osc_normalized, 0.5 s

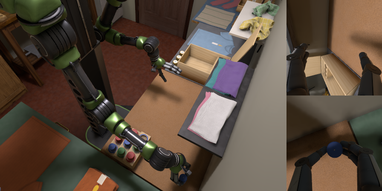R 687 -269 896, 45 -13 -88, -28 -96 0, 30, tips 0 -24 145, 12 23 146, -12 24 147. L 376 213 1001, 84 0 -54, -54 0 -84, 126, tips 0 75 145, 12 -75 147, -12 -74 147. Base. Camera 647 -572 1909, -31 50 -81, 86 51 -1

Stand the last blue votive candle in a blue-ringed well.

[-0.499, 0.146, 0.114, 0.000, -0.006, -0.147, 0.75, 0.000, 0.000, 0.000, 0.000, 0.000, 0.000, 0.000, 0.000, 0.000, 0.000, 0.000, 0.000, 0.000, 0.000, 0.000, -1.00, 0.000, 0.000, 0.000, 0.000, 0.000, 0.000, 0.000, 0.000, 0.000, 0.000, 0.000, 0.000]
